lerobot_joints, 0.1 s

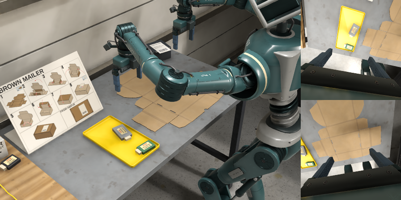R joints 102 13 -87 80 -79 98 -112, 481 -13 286, 0 0 -100, 0 -100 0, 110. L joints 139 71 -126 97 106 -100 22, 415 423 312, 0 0 -100, 0 -100 0, 110. Torso joints 409. Base. Camera -471 1298 1120, 54 -61 -59, -75 -66 -1
{"right_j1.pos": 102.1, "right_j2.pos": 13.2, "right_j3.pos": -86.9, "right_j4.pos": 79.7, "right_j5.pos": -79.3, "right_j6.pos": 97.9, "right_j7.pos": -112.4, "right_grip.pos": 100, "left_j1.pos": 139.5, "left_j2.pos": 71.1, "left_j3.pos": -126.1, "left_j4.pos": 97.0, "left_j5.pos": 105.8, "left_j6.pos": -99.6, "left_j7.pos": 22.3, "left_grip.pos": 100, "t1.pos": 409.3, "forward.pos": 0.0, "left.pos": 0.0, "turn_left.pos": 0.0}

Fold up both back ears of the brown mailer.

{"right_j1.pos": 102.2, "right_j2.pos": 13.4, "right_j3.pos": -86.8, "right_j4.pos": 80.1, "right_j5.pos": -79.3, "right_j6.pos": 97.8, "right_j7.pos": -112.3, "right_grip.pos": 100, "left_j1.pos": 139.6, "left_j2.pos": 71.2, "left_j3.pos": -126.0, "left_j4.pos": 97.2, "left_j5.pos": 105.8, "left_j6.pos": -99.7, "left_j7.pos": 22.5, "left_grip.pos": 100, "t1.pos": 409.3, "forward.pos": 15.6, "left.pos": 14.7, "turn_left.pos": 0.1}
